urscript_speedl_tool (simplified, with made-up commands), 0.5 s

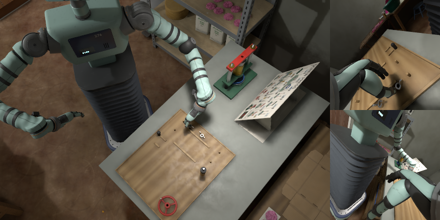R -503 1160 545, -8 96 26, 86 -7 51, 81, tips 13 -10 103, 18 89 104, 3 90 105. L 57 1374 616, 0 100 0, 69 0 73, 34, tips 13 -16 105, 17 -62 105, 3 -62 105. Base. Camera 1447, -5 89 45, 100 6 0

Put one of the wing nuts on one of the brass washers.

right: speedl(in_tool([0.000, 0.000, 0.000, 0.00, 0.00, 0.00]), a=5)
right: rq_move(0)
right: set_thumb([0.000, 0.000, 0.000])
right: set_index([0.000, 0.000, 0.000])
right: set_middle([0.000, 0.000, 0.000])
left: speedl(in_tool([0.001, 0.000, 0.061, 0.00, 0.00, 0.02]), a=5)
left: rq_move(174)
left: set_thumb([0.000, -0.013, -0.001])
left: set_index([0.000, 0.009, -0.001])
left: set_middle([0.000, 0.003, 0.001])
set_base([0.000, 0.000, 0.000])
